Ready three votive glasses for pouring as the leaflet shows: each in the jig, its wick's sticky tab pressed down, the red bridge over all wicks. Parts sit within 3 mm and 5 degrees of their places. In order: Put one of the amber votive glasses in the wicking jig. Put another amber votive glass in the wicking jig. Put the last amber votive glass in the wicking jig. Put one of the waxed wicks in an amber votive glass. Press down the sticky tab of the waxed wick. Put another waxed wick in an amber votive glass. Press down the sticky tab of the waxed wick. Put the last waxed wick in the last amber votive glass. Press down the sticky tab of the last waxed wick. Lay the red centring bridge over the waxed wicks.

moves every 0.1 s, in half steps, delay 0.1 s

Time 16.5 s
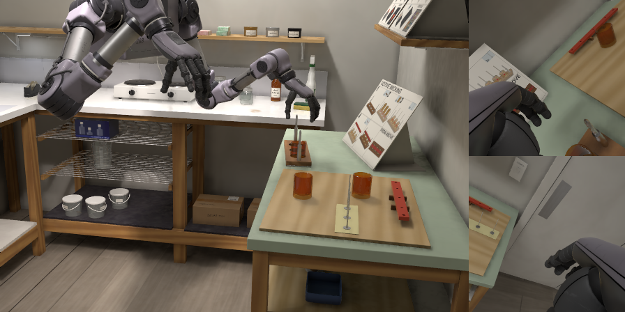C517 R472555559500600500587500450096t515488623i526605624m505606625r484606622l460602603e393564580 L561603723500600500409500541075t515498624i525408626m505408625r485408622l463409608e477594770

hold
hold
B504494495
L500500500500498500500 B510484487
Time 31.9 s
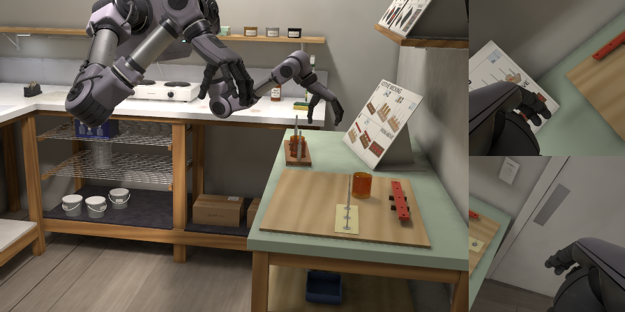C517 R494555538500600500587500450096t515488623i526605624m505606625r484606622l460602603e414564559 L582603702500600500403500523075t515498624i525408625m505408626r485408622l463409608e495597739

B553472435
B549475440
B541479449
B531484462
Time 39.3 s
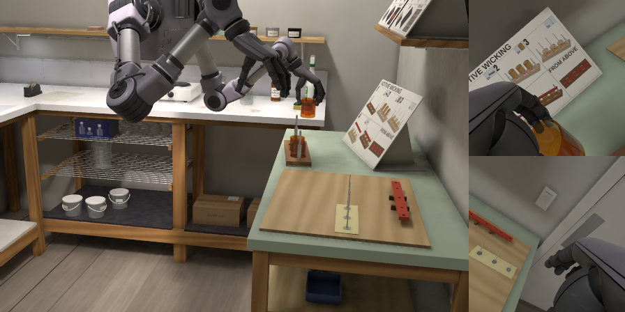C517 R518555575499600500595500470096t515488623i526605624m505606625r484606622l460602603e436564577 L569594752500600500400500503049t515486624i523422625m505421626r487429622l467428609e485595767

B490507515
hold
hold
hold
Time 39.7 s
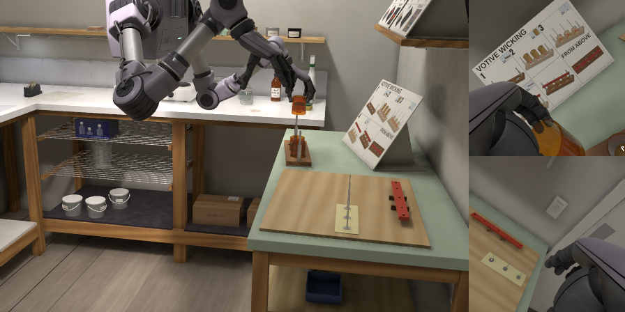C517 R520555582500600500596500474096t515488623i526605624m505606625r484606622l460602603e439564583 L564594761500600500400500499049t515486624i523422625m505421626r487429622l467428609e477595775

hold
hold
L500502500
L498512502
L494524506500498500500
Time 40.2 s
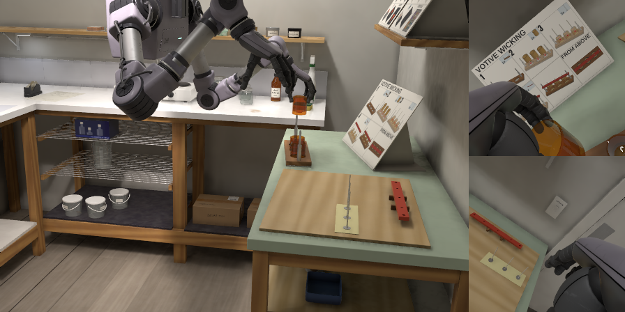C517 R520555582500600500596500474096t515488623i526605624m505606625r484606622l460602603e439564583 L564594761500600500400500499049t515486624i523422625m505421626r487429622l467428609e477596775

L492544508
L494560508502498500500
L496574504
L498582500
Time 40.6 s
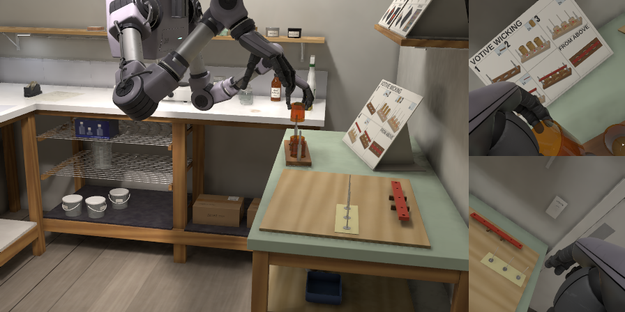C517 R520555582500600500596500474096t515488623i526605624m505606625r484606622l460602603e439564583 L563603762500600500400500498049t515486624i523422625m505421626r487429622l467428609e471597776

L498578500500500500500
L500566500
L500550500
L500534500
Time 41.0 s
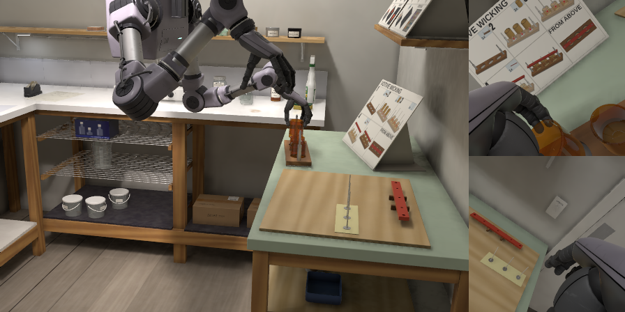C517 R520555582500600500596500474096t515488623i526605624m505606625r484606622l460602603e439564583 L563620762499600501400499498049t515486624i523422625m505421626r487429622l467428609e463598775

L500516500
hold
hold
hold
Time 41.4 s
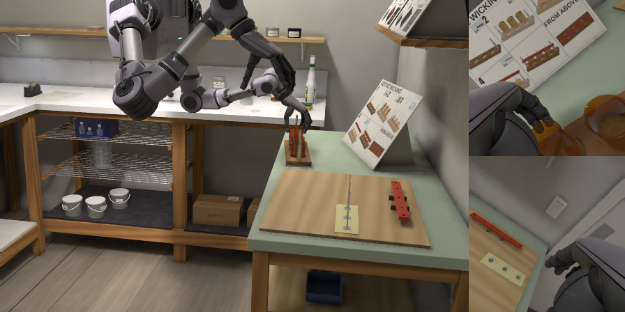C517 R520555582500600500596500474096t515488623i526605624m505606625r484606622l460602603e439564583 L563625762500600501400500498049t515486624i523422625m505421626r487429622l467428609e461599774

hold
hold
L502498498
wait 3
L502502500
hold
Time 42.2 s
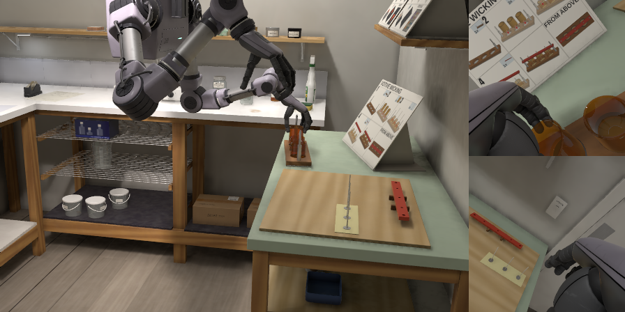C517 R520555582500600500596500474096t515488623i526605624m505606625r484606622l460602603e439564583 L563624762500600501400500498049t515486624i523422625m505421626r487429622l467428609e462599774

L502504500
L500506500
L500508500
L500510500
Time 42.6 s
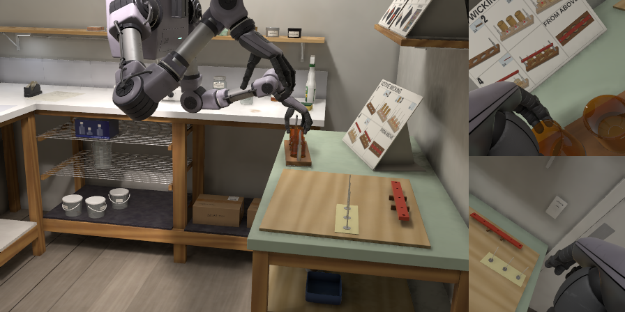C517 R520555582500600500596500474096t515488623i526605624m505606625r484606622l460602603e439564583 L563626762500600501400500498049t515486624i523422625m505421626r487429622l467428609e462599774

L500512500
L500514500
L500514500
L500512500
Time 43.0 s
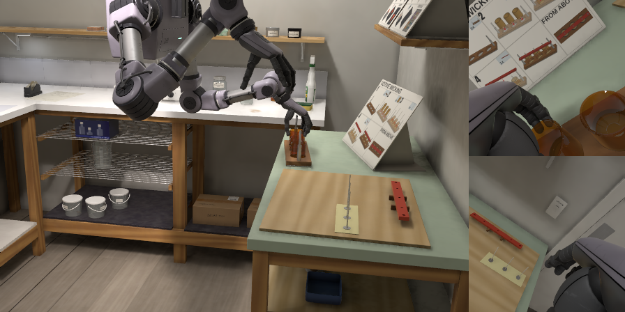C517 R520555582500600500596500474096t515488623i526605624m505606625r484606622l460602603e439564583 L563628762500600501400500498049t515486624i523422625m505421626r487429622l467428609e461599773

L500506500
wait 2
L500502500t500491499i500505499m500503499
Lt500501500i500501500m500501500
Li500499500m500499500r500499500l500499500
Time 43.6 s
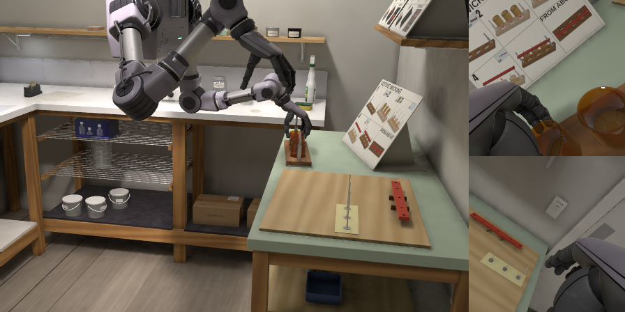C517 R520555582500600500596500474096t515488623i526605624m505606625r484606622l460602603e439564583 L563630762500600501400500498051t515487624i523422625m505421626r487429622l467428609e460599773

Li500499500m500499500
Lt501500500i500499500m500498500r500498500l500498500
Lt500501500i500499500r500498500l500498500
Lt500505500i500495500m500495500r499494500l499495500
Lt500508500i501492500m500493500r499489500l498489500
Lt500509500i501490500m500490500r498483500l497487500
Lt500507500i501492500l498490499
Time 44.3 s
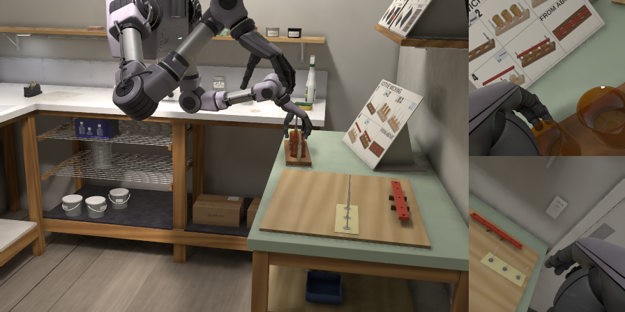C517 R520555582500600500596500474096t515488623i526605624m505606625r484606622l460602603e439564583 L563630762500600501400500498061t515492624i524416625m505415626r486422622l465421610e460599773

hold
Lt500501500l499497499
L500492500
L500480500
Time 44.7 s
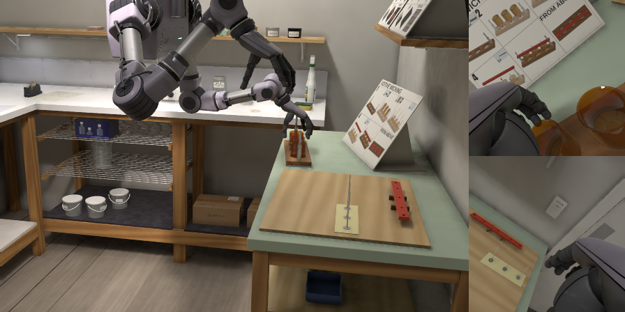C517 R520555582500600500596500474096t515488623i526605624m505606625r484606622l460602603e439564583 L563630762500600501400500498075t515499624i525409625m505408626r485409622l464414610e460599773

L500462502
L500444502498500500500
L502432500
L502430500
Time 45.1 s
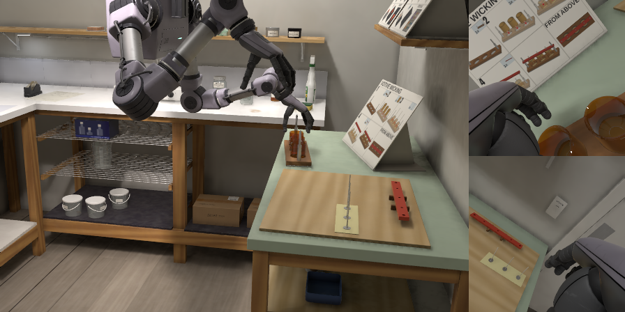C517 R520555582500600500596500474096t515488623i526605624m505606625r484606622l460602603e439564583 L563622762500600500400500498075t515498624i525409625m505408626r485409622l463409608e462598775

L500438500
L500456500
L500476500
L500490500
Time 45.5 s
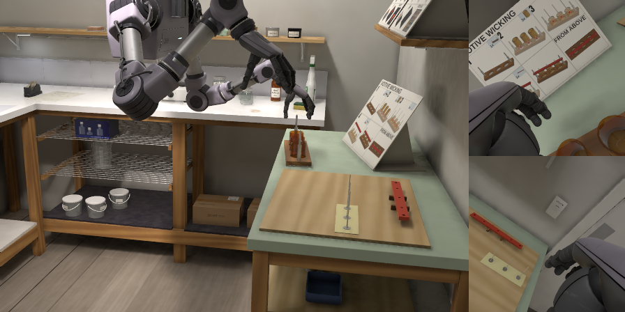C517 R520555582500600500596500474096t515488623i526605624m505606625r484606622l460602603e439564583 L563610762500600500400500498075t515498624i525409625m505408626r485409622l463409608e467597776

hold
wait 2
Lt500501500i500499500
Lt500504500i500496501m500497500r501506499l500501500
Lt500508500i501494501m500493500r502529491l504519503
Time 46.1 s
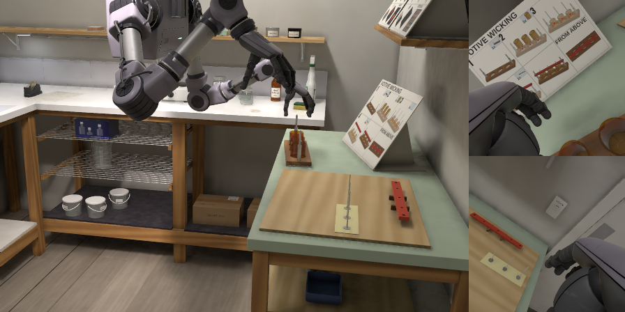C517 R520555582500600500596500474096t515488623i526605624m505606625r484606622l460602603e439564583 L563608762500600500400500498075t515499624i525408625m505408626r485409622l463409608e468597776

Lt500511499i501489499m500488500r504548468l509544491
Lt501510498i501493499m500488499r503543452l510552465
Li501493498r501522456l506533449
Lr500505475l501509464
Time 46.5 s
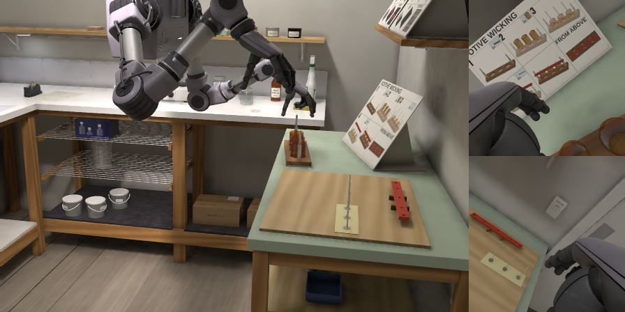C517 R520555582500600500596500474096t515488623i526605624m505606625r484606622l460602603e439564583 L563608762500600500400500498096t515510623i526397625m505396625r489459583l473461588e468597776

Lm500499500l499498483
Li500499500r500500497
Ll500500497
hold
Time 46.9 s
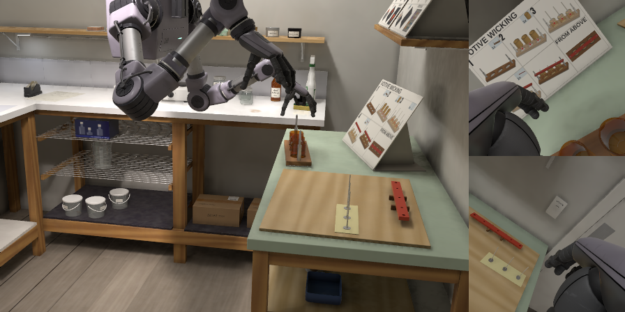C517 R520555582500600500596500474096t515488623i526605624m505606625r484606622l460602603e439564583 L563608762500600500400500498096t515512623i526394624m505394625r489460567l473462561e468597776

L500492500r500500499
L500482500t500496501i500501500m500501500
L500476500t500489502i500504501m500505500
L500478500t499486502i499507501m500508500
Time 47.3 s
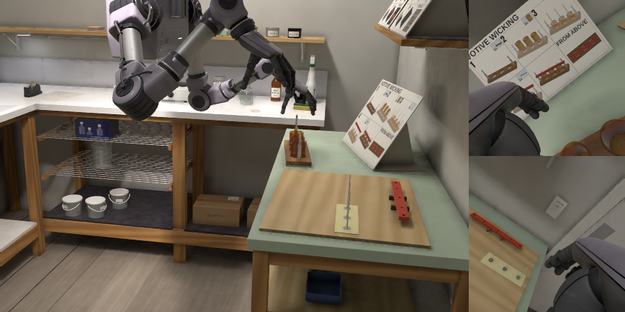C517 R520555582500600500596500474096t515488623i526605624m505606625r484606622l460602603e439564583 L563606762500600500400500498096t516510623i526395625m505394625r489460566l473462560e469597777

L500484500t499486501i499509501m500511500
Lt500488500i499510500m500511500
Lt500489500i499510500m500511501
Lt500489500i499510500m500511501
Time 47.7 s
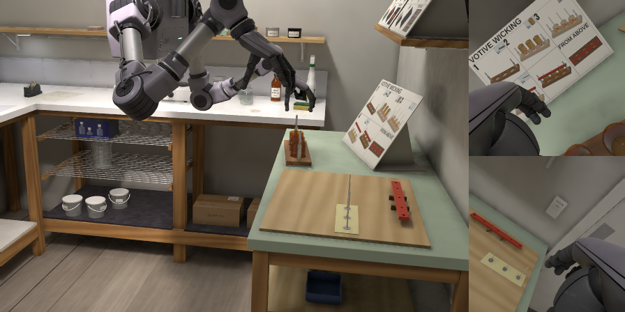C517 R520555582500600500596500474096t515488623i526605624m505606625r484606622l460602603e439564583 L563603762500600500400500498072t515493624i525407626m505407625r489460566l473462560e471597777

Lt500489500i499511500m500511500
Lt500489500i499511500m500511500
Lt500490500i499511500m500511500 B502498498
Lt500491500i499511500m500511500 B506492491
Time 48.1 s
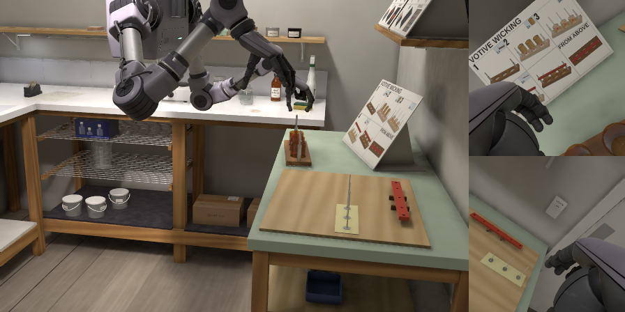C517 R520555582500600500596500474096t515488623i526605624m505606625r484606622l460602603e439564583 L563603762500600500400500498045t515480625i523420626m505420626r489460566l473462560e471597777

Lt500498500i499511500m500511500 B512483482
Lt500497500i499506500m500506500 B519474472
Lt500497500i499505500m500505500 B524466464
Lt500498499i500501499m500500499 B529460457
